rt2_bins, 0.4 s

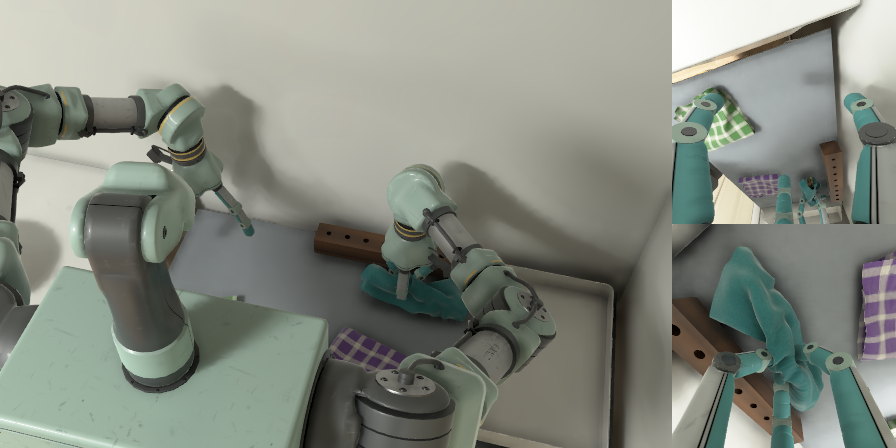R 552 -164 51, 0 0 -100, -49 87 0, 12, tips 0 -13 144, 15 9 147, -11 2 144. L 563 195 123, 0 -14 -99, 98 21 -3, 142, tips 0 81 147, 70 -40 146, -70 -40 147. Camera -302 -239 1205, 63 15 -76, 24 -97 0

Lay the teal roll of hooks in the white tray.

0 128 128 152 128 128 128 254 128 128 128 128 128 128 128 128 128 127 128 152 128 128 128 0 128 128 128 128 128 128 128 128 128
